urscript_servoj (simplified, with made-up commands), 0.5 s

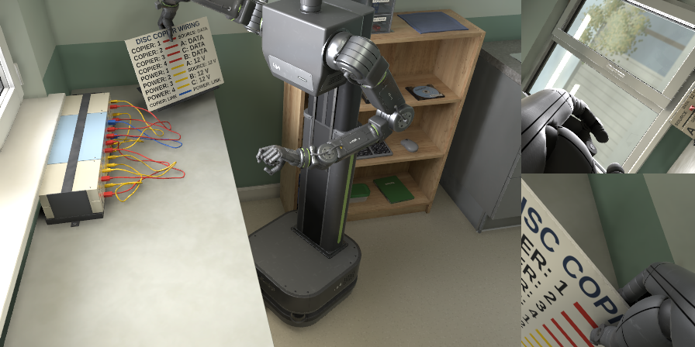R joints 119 21 93 111 -100 -58 -49, 189 -608 1080, -4 37 -93, 12 -92 -37, 0, tips 14 34 104, 17 44 106, 3 42 105, -10 41 101, -23 40 91. L joints -44 7 -5 128 -54 23 42, 338 105 934, 83 -27 -49, -37 40 -84, 13, tips 14 -21 90, 14 -57 92, 5 -36 62, -8 -34 56, -18 -33 50. Torso joints 784. Base. Camera 1077 945 1783, -52 -59 -62, -75 66 1
right: servoj([2.0838, 0.3600, 1.6281, 1.9333, -1.7386, -1.0098, -0.8609])
right: rq_move(255)
right: set_thumb([0.014, 0.034, 0.104])
right: set_index([0.017, 0.044, 0.106])
right: set_middle([0.003, 0.042, 0.105])
right: set_ring([-0.010, 0.041, 0.101])
right: set_little([-0.023, 0.040, 0.091])
left: servoj([-0.7706, 0.1304, -0.0959, 2.2346, -0.9392, 0.3929, 0.7285])
left: rq_move(215)
left: set_thumb([0.014, -0.021, 0.090])
left: set_index([0.014, -0.057, 0.092])
left: set_middle([0.005, -0.036, 0.062])
left: set_ring([-0.008, -0.034, 0.056])
left: set_little([-0.018, -0.033, 0.050])
set_torso([0.784])
set_base([0.000, 0.000, 0.0000])

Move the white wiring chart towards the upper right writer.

right: servoj([2.1359, 0.3422, 1.6570, 1.9288, -1.7431, -1.0339, -1.1756])
right: set_thumb([0.019, 0.075, 0.075])
right: set_index([0.016, 0.018, 0.090])
right: set_middle([0.004, 0.030, 0.098])
right: set_ring([-0.010, 0.039, 0.100])
left: servoj([-0.7708, 0.1303, -0.0954, 2.2343, -0.9387, 0.3938, 0.7282])
left: rq_move(214)
left: set_thumb([0.014, -0.021, 0.091])
left: set_index([0.014, -0.057, 0.091])
set_base([0.000, 0.000, 0.0001])
